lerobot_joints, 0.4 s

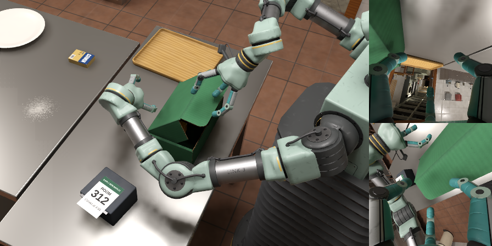R joints 106 -4 -80 109 -133 96 55, 394 201 1125, 38 41 -83, -73 -42 -54, 84, tips 0 -50 147, 43 25 147, -43 25 147. L joints 61 40 -37 73 -120 96 55, 644 241 990, 30 -64 -71, 50 74 -45, 103, tips 0 60 147, 52 -30 147, -52 -30 147. Torso joints 369. Base. Camera -50 920 2019, 38 -52 -77, -79 -62 3
{"right_j1.pos": 105.9, "right_j2.pos": -3.8, "right_j3.pos": -80.0, "right_j4.pos": 108.9, "right_j5.pos": -133.2, "right_j6.pos": 96.0, "right_j7.pos": 54.7, "right_grip.pos": 59, "right_thumb_x.pos": 0.0, "right_thumb_y.pos": -49.9, "right_thumb_z.pos": 146.7, "right_index_x.pos": 43.2, "right_index_y.pos": 25.1, "right_index_z.pos": 146.6, "right_middle_x.pos": -43.2, "right_middle_y.pos": 24.9, "right_middle_z.pos": 146.6, "left_j1.pos": 60.8, "left_j2.pos": 39.8, "left_j3.pos": -37.0, "left_j4.pos": 72.6, "left_j5.pos": -119.7, "left_j6.pos": 96.2, "left_j7.pos": 55.1, "left_grip.pos": 73, "left_thumb_x.pos": 0.0, "left_thumb_y.pos": 59.6, "left_thumb_z.pos": 147.1, "left_index_x.pos": 51.5, "left_index_y.pos": -29.5, "left_index_z.pos": 146.8, "left_middle_x.pos": -51.6, "left_middle_y.pos": -30.1, "left_middle_z.pos": 146.6, "t1.pos": 369.5, "forward.pos": 0.0, "left.pos": 0.0, "turn_left.pos": 0.0}

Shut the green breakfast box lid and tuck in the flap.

{"right_j1.pos": 99.1, "right_j2.pos": -4.2, "right_j3.pos": -86.6, "right_j4.pos": 109.3, "right_j5.pos": -139.7, "right_j6.pos": 91.8, "right_j7.pos": 57.1, "right_grip.pos": 59, "right_thumb_x.pos": 0.0, "right_thumb_y.pos": -50.3, "right_thumb_z.pos": 146.8, "right_index_x.pos": 43.7, "right_index_y.pos": 25.0, "right_index_z.pos": 146.8, "right_middle_x.pos": -43.7, "right_middle_y.pos": 25.1, "right_middle_z.pos": 146.8, "left_j1.pos": 58.1, "left_j2.pos": 40.2, "left_j3.pos": -36.4, "left_j4.pos": 73.8, "left_j5.pos": -119.4, "left_j6.pos": 94.4, "left_j7.pos": 55.3, "left_grip.pos": 73, "left_thumb_x.pos": 0.0, "left_thumb_y.pos": 59.8, "left_thumb_z.pos": 147.1, "left_index_x.pos": 51.9, "left_index_y.pos": -29.6, "left_index_z.pos": 146.8, "left_middle_x.pos": -51.9, "left_middle_y.pos": -30.3, "left_middle_z.pos": 146.6, "t1.pos": 369.4, "forward.pos": -0.1, "left.pos": 0.0, "turn_left.pos": 0.0}
